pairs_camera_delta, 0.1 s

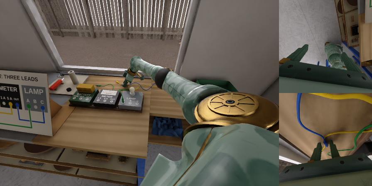R -114 -69 833, -48 58 66, -5 73 -68, 26. L -485 186 33, 0 76 65, 62 -51 59, 110. Base. Head -52 41. Camera 511, 0 -76 -65

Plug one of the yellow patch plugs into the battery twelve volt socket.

R: position x=+1 y=+3 z=+2 rotation rx=+0.0 ry=+0.1 rz=+0.0 | L: position x=+0 y=+0 z=+0 | base forward=+0 left=+0 turn_left=+0.0
